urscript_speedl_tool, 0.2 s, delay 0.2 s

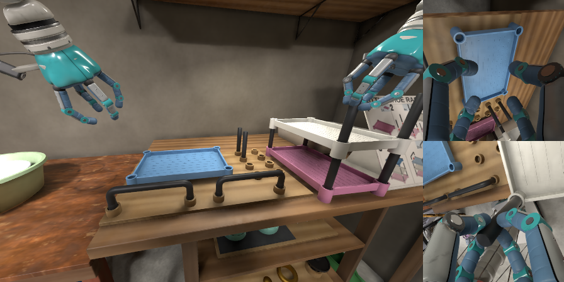R 309 23 311, -44 89 11, 47 33 -82, 13, tips 0 -13 122, 14 0 122, 0 13 122, -12 0 122. L -246 44 330, 9 87 49, -85 -19 49, 50, tips 0 31 123, 32 0 123, 0 -31 124, -32 0 123. Base. Head -21 20. Camera 280, 0 33 94, 100 0 0

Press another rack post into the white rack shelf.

speedl(in_tool([0.000, 0.000, 0.000, 0.00, 0.00, 0.00]), a=5) # right
rq_move(255) # right
set_thumb([0.000, 0.000, 0.000]) # right
set_index([0.000, 0.000, 0.000]) # right
set_middle([0.000, 0.000, 0.000]) # right
set_ring([0.000, 0.000, 0.000]) # right
speedl(in_tool([0.000, 0.000, 0.000, 0.00, 0.00, 0.00]), a=5) # left
rq_move(154) # left
set_thumb([0.000, 0.000, 0.000]) # left
set_index([0.000, 0.000, 0.000]) # left
set_middle([0.000, 0.000, 0.000]) # left
set_ring([0.000, 0.000, 0.000]) # left
set_base([0.000, 0.000, 0.00])
set_head([0.00, 0.00])
